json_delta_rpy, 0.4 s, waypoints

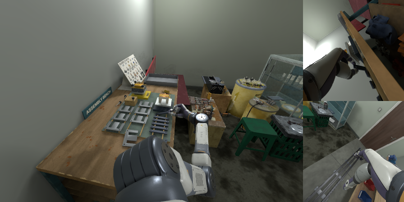R 625 1 287, 0 0 -100, 100 0 0, 96, tips 15 -12 123, 21 106 124, 4 106 125, -13 107 122, -28 104 102. L 271 764 52, -92 36 -14, -36 -93 -1, 3, tips 15 -35 124, 16 -61 125, 7 -44 63, -10 -41 57, -22 -41 52. Base. Head 83 31. Camera 61 89 566, 10 85 -52, 99 -12 0

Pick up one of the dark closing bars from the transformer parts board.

{"right": {"position": {"x": 0.0, "y": -0.1, "z": 0.1}}, "left": {"position": {"x": -5.4, "y": 2.1, "z": 38.4}, "rotation": {"roll": 0.1, "pitch": 0.0, "yaw": 0.0}, "grip": 0.00, "thumb": {"thumb_x": 3.1, "thumb_y": -27.9, "thumb_z": -11.9}, "index": {"index_x": 5.4, "index_y": 29.5, "index_z": -13.5}, "middle": {"middle_x": -0.1, "middle_y": 0.0, "middle_z": 0.0}, "ring": {"ring_x": -1.0, "ring_y": -1.2, "ring_z": -1.2}, "little": {"little_x": 0.2, "little_y": -0.4, "little_z": -0.4}}, "base": {"forward": 0.2, "left": -0.1, "turn_left": 0.0}}
